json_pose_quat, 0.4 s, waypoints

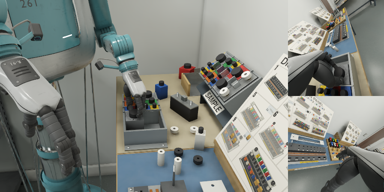R 508 -253 272, 0 0 -100, 100 0 0, 96, tips 15 -12 123, 21 106 124, 4 106 125. L 327 136 81, -4 -1 -100, -97 24 4, 17, tips 15 -25 124, 15 -69 125, 7 -44 63. Base. Camera 814 -390 512, -57 68 -46, 77 64 -1
{"right": {"position": [0.508, -0.253, 0.272], "rotation": [0.000, 0.707, 0.707, 0.000], "gripper": 0.096, "thumb": [0.015, -0.012, 0.123], "index": [0.021, 0.106, 0.124], "middle": [0.004, 0.106, 0.125]}, "left": {"position": [0.327, 0.136, 0.081], "rotation": [0.021, 0.616, -0.787, -0.008], "gripper": 0.017, "thumb": [0.015, -0.025, 0.124], "index": [0.015, -0.069, 0.125], "middle": [0.007, -0.044, 0.063]}, "base": [0.000, 0.000, 0.000]}

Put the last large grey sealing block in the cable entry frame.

{"right": {"position": [0.507, -0.253, 0.272]}, "left": {"rotation": [0.022, 0.616, -0.787, -0.009], "gripper": 0.018, "thumb": [0.015, -0.023, 0.124], "index": [0.015, -0.070, 0.125]}}
